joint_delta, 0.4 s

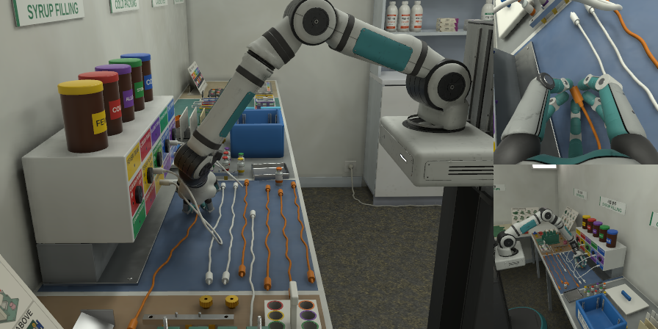R joints -11 58 85 -56 59 -43, 657 -70 836, 5 -71 -70, -5 70 -71, 25, tips 0 -21 146, 19 -6 145, 11 16 145, -12 17 145, -19 -6 145. Torso joints 697. Base. Camera 496 1192 1375, 2 -94 -33, -100 -2 -2

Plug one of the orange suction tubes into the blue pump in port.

R449558491361607593499t500500500i501500500m500500500r501499500l500500500 B500500500
